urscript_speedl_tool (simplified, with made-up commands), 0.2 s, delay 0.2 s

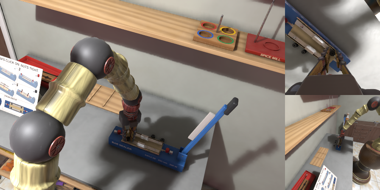R 20 981 749, 0 100 0, -92 0 -40, 19. Base. Camera 1081, 6 68 73, 100 -9 0

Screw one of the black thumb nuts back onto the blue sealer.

speedl(in_tool([0.001, -0.001, 0.002, 0.00, 0.00, 0.09]), a=5)
rq_move(189)
set_base([0.000, 0.000, 0.00])
